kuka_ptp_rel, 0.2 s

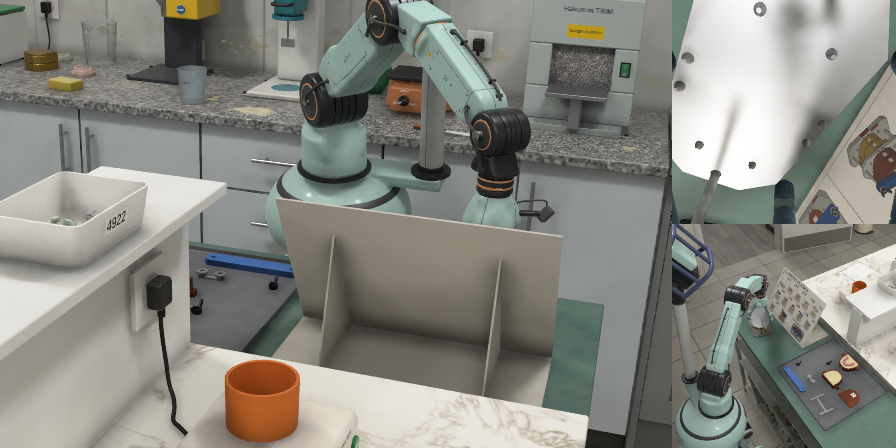R joints -44 42 72 -6 61 59, 426 423 86, -1 0 -100, 98 -22 -1, 142, tips 0 -82 147, 70 41 147, -70 41 147. Torso joints 271. Base. Camera 1974 621 741, -90 -27 -35, -30 95 3

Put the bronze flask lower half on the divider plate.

PTP_REL {A1 -0.06, A2 -0.47, A3 -0.25, A4 0.04, A5 0.72, A6 -0.02}
